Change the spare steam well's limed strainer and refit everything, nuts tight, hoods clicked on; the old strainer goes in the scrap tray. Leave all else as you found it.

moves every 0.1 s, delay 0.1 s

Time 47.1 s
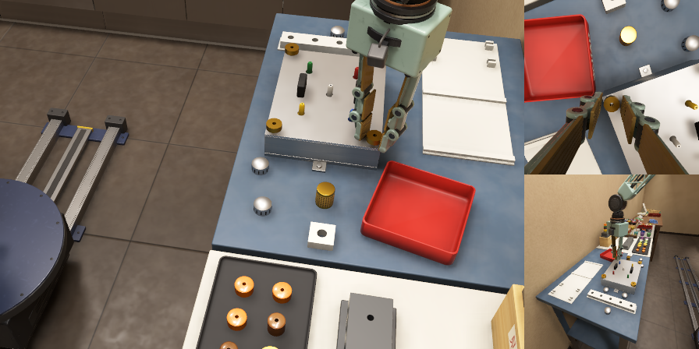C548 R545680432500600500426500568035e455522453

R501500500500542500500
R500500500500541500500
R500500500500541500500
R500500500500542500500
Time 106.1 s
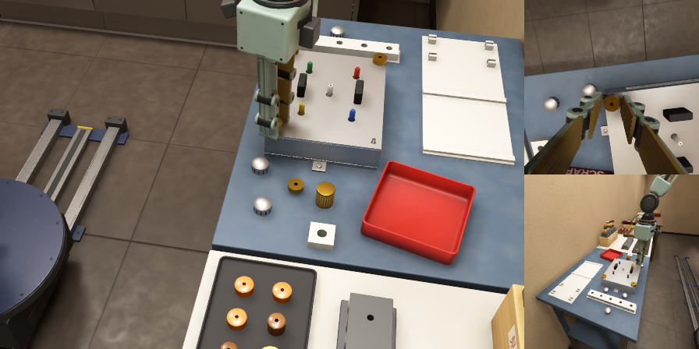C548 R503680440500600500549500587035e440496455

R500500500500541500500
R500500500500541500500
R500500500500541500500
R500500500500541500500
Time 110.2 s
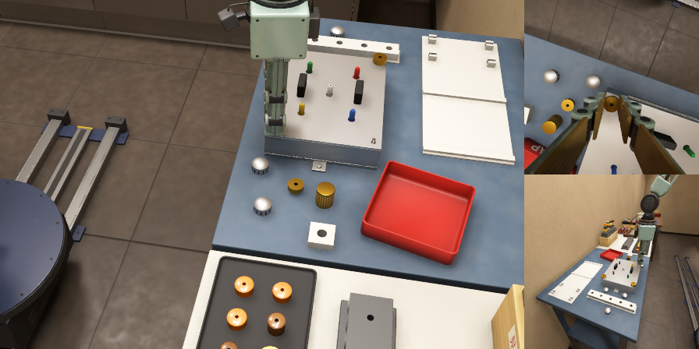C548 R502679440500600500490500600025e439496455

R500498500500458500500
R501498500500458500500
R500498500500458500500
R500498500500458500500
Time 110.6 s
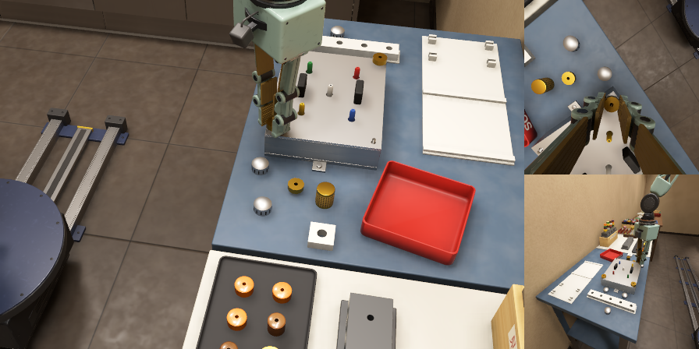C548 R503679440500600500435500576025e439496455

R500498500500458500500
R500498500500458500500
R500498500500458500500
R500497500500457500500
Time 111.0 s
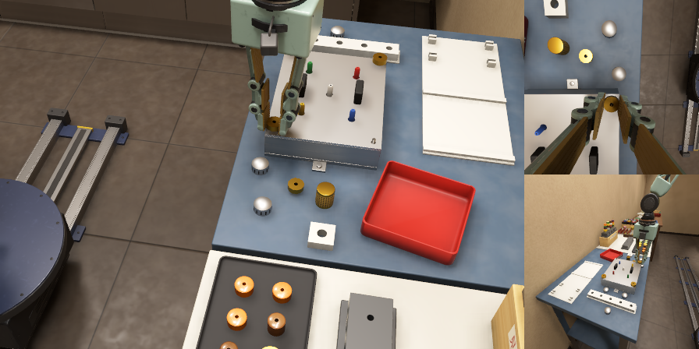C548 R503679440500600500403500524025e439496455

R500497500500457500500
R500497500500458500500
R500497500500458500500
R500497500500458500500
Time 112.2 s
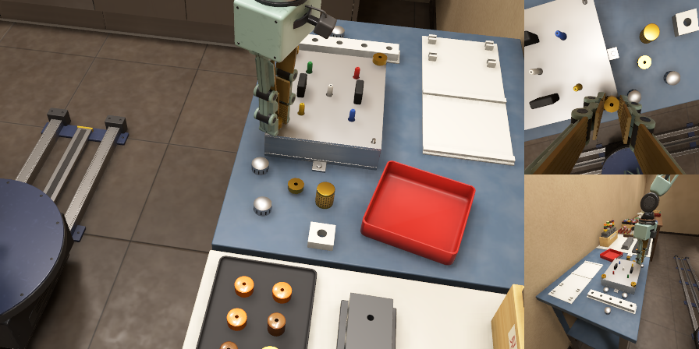C548 R503679440500600500446500416025e439496455

R499487499500506500500
R498485497500513500500
R495486488500520500500
R492490477500526501500
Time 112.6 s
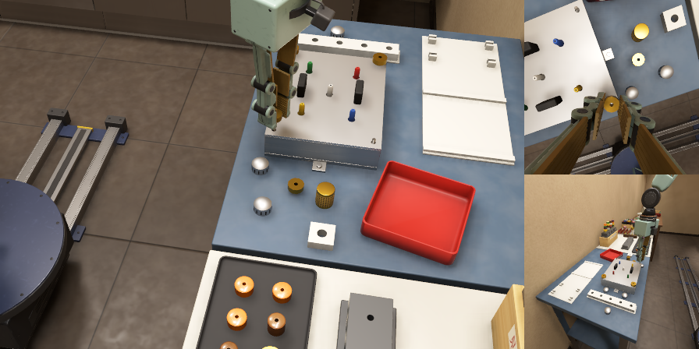C548 R502673439501600500435500424025e437493455

R489497467501532501500
R487504463500535501500
R487514466500536500500
R490524472499536500500
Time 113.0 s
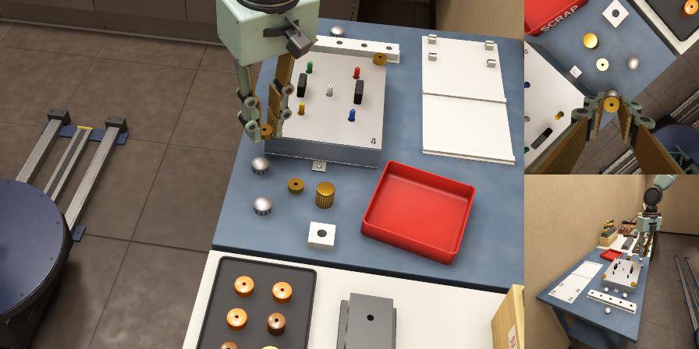C548 R497673426500600501408500461025e433491447

R494534481498537500500
R496537489498535500500
R498534495498525500500
R499527498499512500500
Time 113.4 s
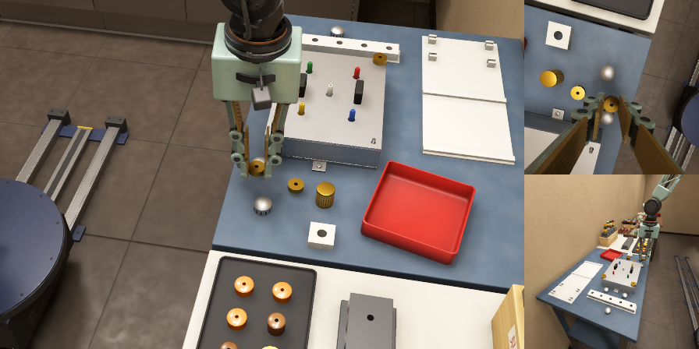C548 R495687419499600501401499512025e437500439

R500517500
R500511501500501499513
R500504500500500499500
hold
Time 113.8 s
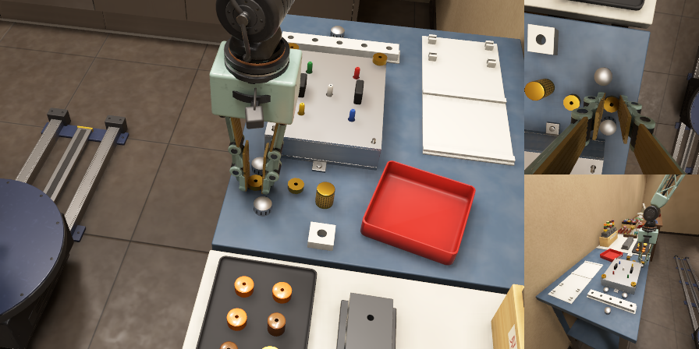C548 R495694419500600500402500518025e441506438

R500500500
hold
hold
hold
hold
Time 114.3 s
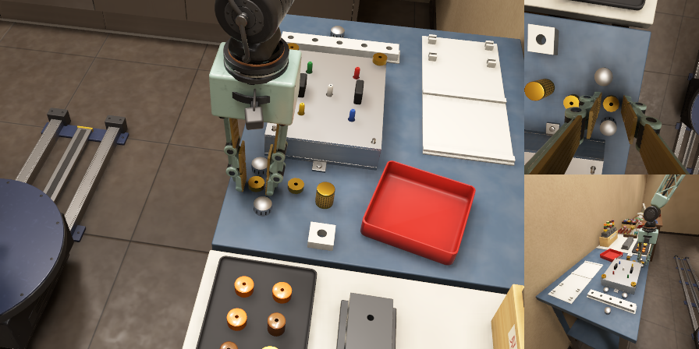C548 R495694418500600500402500518038e441506438

R500496500
R500491500500501500500
R500482502500506500500
R501475505500513500500
R502472511500524500500
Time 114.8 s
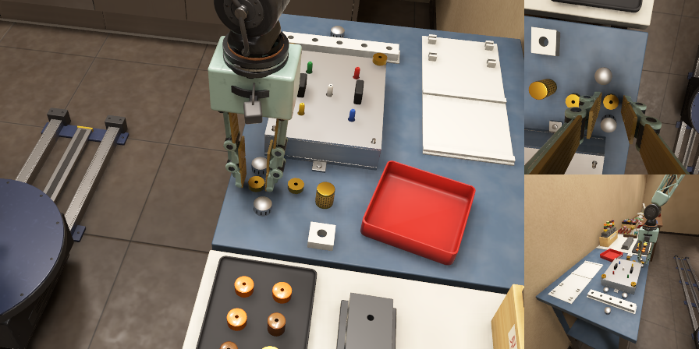C548 R495690419500600500402500521038e439503439

R504474518500534501500
R505479524500539501500
R507483527500538501500
R506486528501538500500
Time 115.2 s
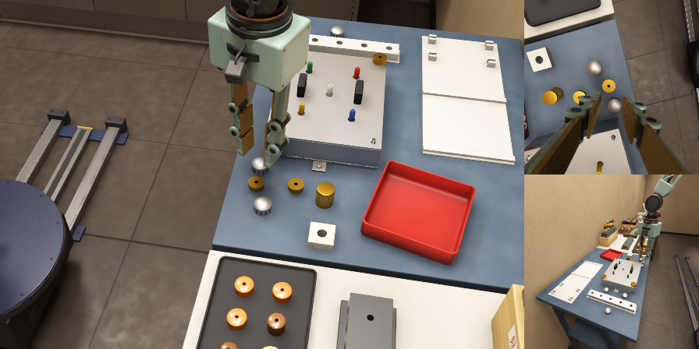C548 R496679425500600500421501561038e436495445

R507489529501538500500
R507491530501538500500
R508493532501538500500
R508495531501538500500
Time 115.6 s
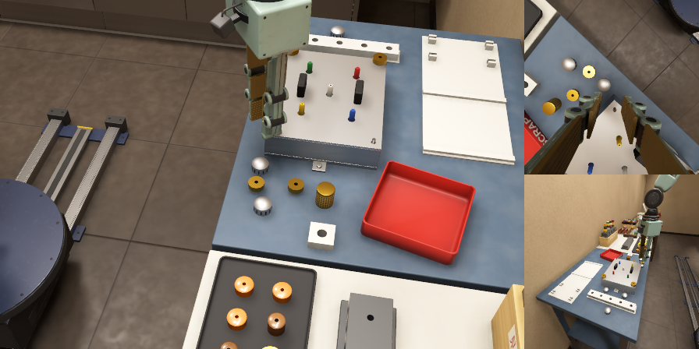C548 R499674437500600500464501593038e435491454

R507496531501538501500
R507496531501537500500
R507497532501538500500
R507497532501538500500
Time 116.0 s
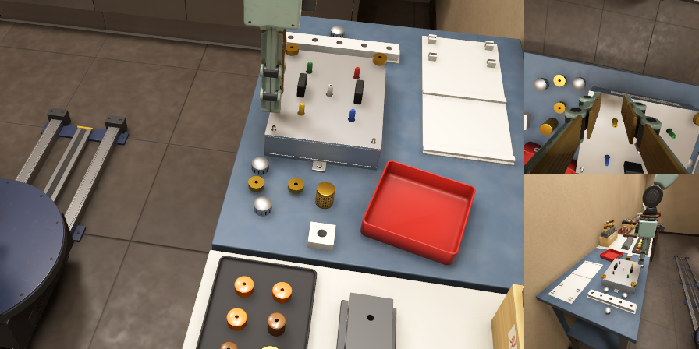C548 R502672451500600499519501598038e436490463

R507498532501538500500
R507499532501537500500
R507500531501537500500
R508500532501538500500
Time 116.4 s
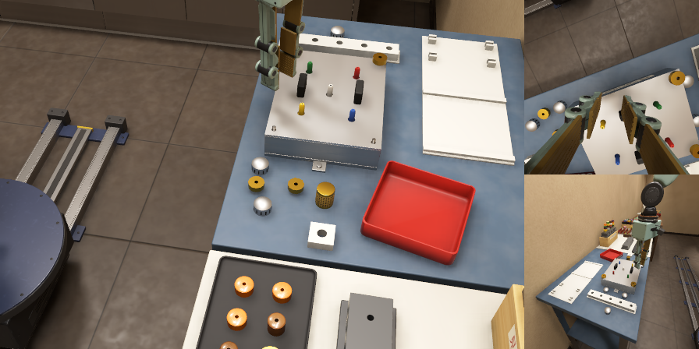C548 R505671464500600499568500574038e438490472

R507500532500538500500
R507500532500538499500
R507501532501538499500
R507501531501538500500
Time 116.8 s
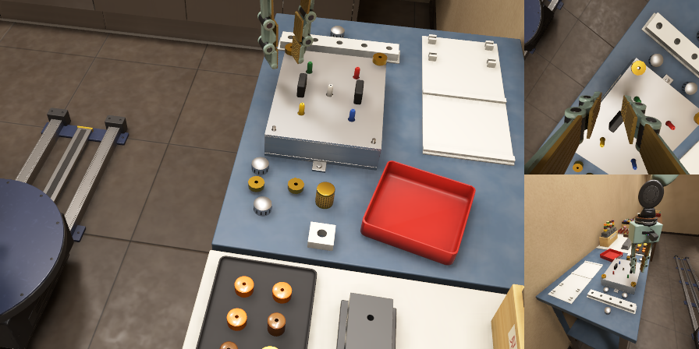C548 R508671477500600499596501527038e439491481

R507502531501537500500
R507505530501536499500
R506508527501534499500
R504515517501527499500
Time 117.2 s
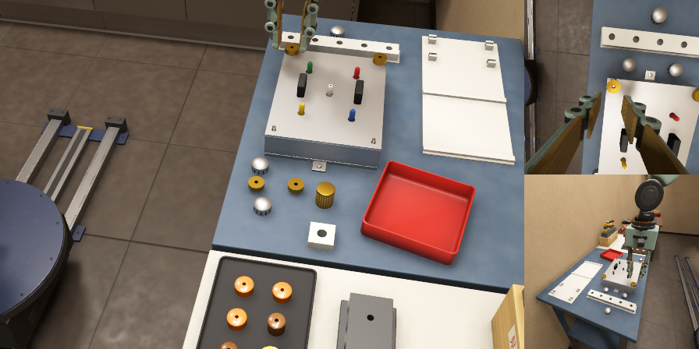C548 R511672490500600499596500473038e441493489

R502520507501518500500
R500517500501509500500
R500510499
R499505500
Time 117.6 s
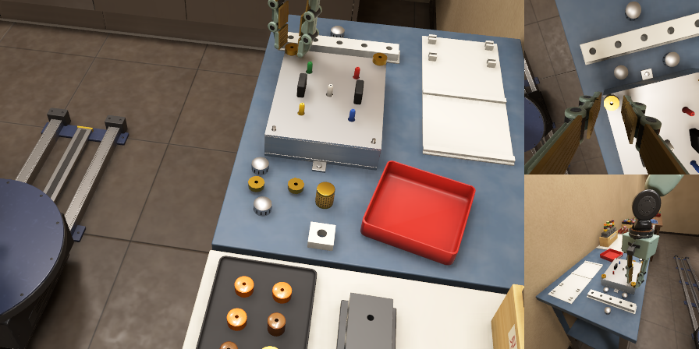C548 R513679495499600500584500446038e444498492

hold
hold
hold
hold
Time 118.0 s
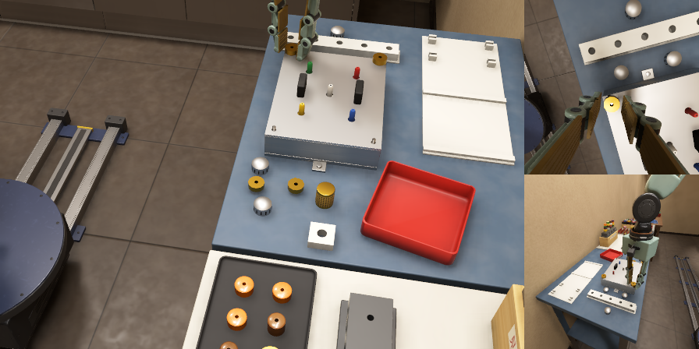C548 R512680495500600500584500446038e445499492

R500500500500500500476
hold
hold
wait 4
R500499500
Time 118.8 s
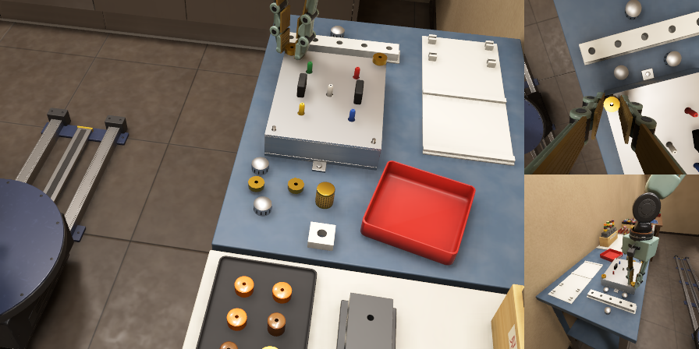C548 R512680495500600500584500446026e445499492

R500499500500497500500
R500499500500483500500
R500499500500468500500
R500499500500460500500
